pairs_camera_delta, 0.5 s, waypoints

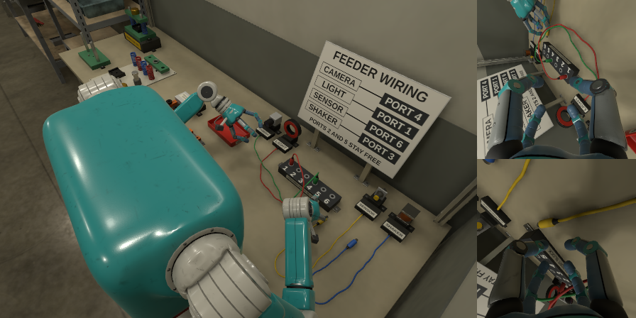R 245 176 979, 40 18 90, -81 -39 44, 38, tips 0 -26 123, 25 0 123, 0 26 123, -26 0 123. L 51 -94 1040, 73 65 20, -68 72 13, 56, tips 0 35 123, 34 0 123, 0 -34 123, -34 0 123. Base. Camera 902, 1 -66 -75

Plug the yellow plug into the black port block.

R: position x=-4 y=+22 z=-25 rotation rx=-11.1 ry=+10.5 rz=-28.3 grip=-1 thumb thumb_x=+0 thumb_y=+0 thumb_z=+0 index index_x=+0 index_y=+0 index_z=+0 middle middle_x=+0 middle_y=+0 middle_z=+0 ring ring_x=+0 ring_y=+0 ring_z=+0 | L: position x=+0 y=+0 z=+0 grip=-1 thumb thumb_x=+0 thumb_y=+1 thumb_z=+0 index index_x=+0 index_y=+0 index_z=+0 middle middle_x=+0 middle_y=+0 middle_z=+0 ring ring_x=+0 ring_y=+0 ring_z=+0
